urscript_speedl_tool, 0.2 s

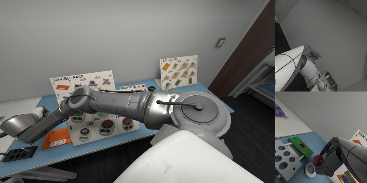R -616 562 327, -10 97 24, -47 -26 85, 26, tips 14 21 134, 17 78 136, 7 48 68, -11 47 60. L -577 125 -99, -94 9 33, 34 0 94, 104, tips 9 10 133, 25 -112 135, 6 -113 135, -11 -113 131. Base. Head -46 43. Camera 637, 0 69 72, 100 0 0

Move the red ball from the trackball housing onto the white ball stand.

speedl(in_tool([-0.006, 0.001, 0.004, 0.00, 0.00, 0.00]), a=5) # right
rq_move(230) # right
set_thumb([0.000, 0.000, 0.000]) # right
set_index([0.000, 0.000, 0.000]) # right
set_middle([0.000, 0.000, 0.000]) # right
set_ring([0.000, 0.000, 0.000]) # right
speedl(in_tool([0.000, 0.000, 0.000, 0.00, 0.00, 0.00]), a=5) # left
rq_move(0) # left
set_thumb([0.000, 0.000, 0.000]) # left
set_index([0.000, 0.000, 0.000]) # left
set_middle([0.000, 0.000, 0.000]) # left
set_ring([0.000, 0.000, 0.000]) # left
set_base([0.000, 0.000, 0.00])
set_head([0.00, 0.00])
